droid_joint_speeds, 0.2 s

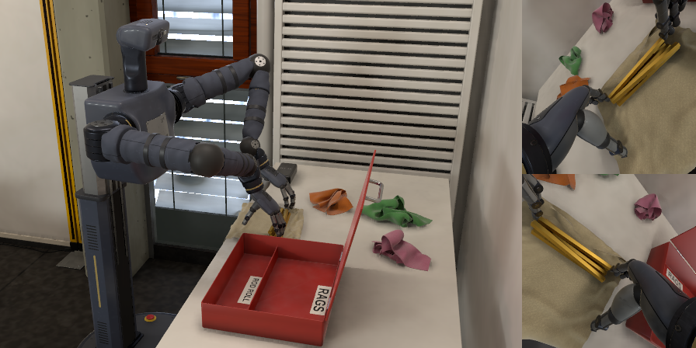R joints 91 9 -113 102 -119 70 -86, 452 43 842, -23 -8 -97, 96 13 -24, 96, tips 15 -12 123, 21 108 123, 4 106 125, -13 107 121, -28 104 102. L joints -63 134 20 131 21 -49 115, 424 252 832, -5 5 -100, -100 3 5, 96, tips 15 12 123, 21 -96 126, 4 -107 125, -13 -107 122, -28 -104 102. Torso joints 680. Base. Camera 1031 -1624 1747, -31 87 -38, 94 33 0

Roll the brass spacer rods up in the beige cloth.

[0.00, 0.00, 0.00, 0.03, -0.01, 0.01, 0.03, 0.00, 0.000, 0.000, 0.000, 0.000, 0.000, 0.000, 0.000, 0.000, 0.000, 0.000, 0.000, 0.000, 0.000, 0.000, 0.000, -0.01, 0.02, 0.01, -0.04, 0.02, 0.03, -0.01, 0.00, 0.000, 0.000, 0.000, 0.000, 0.006, 0.005, 0.000, 0.000, 0.000, 0.000, 0.000, 0.000, 0.000, 0.000, 0.000, 0.000, 0.000, 0.000, 0.00]
